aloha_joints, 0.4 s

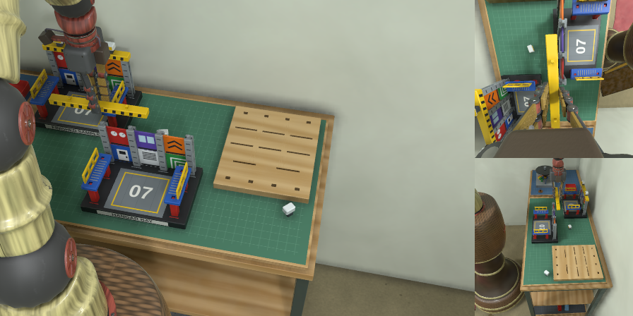R joints -12 10 34 94 0 40 104, 571 117 207, 1 1 -100, -100 3 -1, 21. Torso joints 292. Base. Camera -283 -338 1094, 64 10 -76, 16 -99 1
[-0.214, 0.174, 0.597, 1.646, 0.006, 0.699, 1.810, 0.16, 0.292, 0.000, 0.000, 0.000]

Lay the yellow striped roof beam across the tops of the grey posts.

[-0.050, 0.088, 0.612, 1.736, -0.003, 0.687, 1.661, 0.08, 0.292, 0.000, 0.000, 0.000]
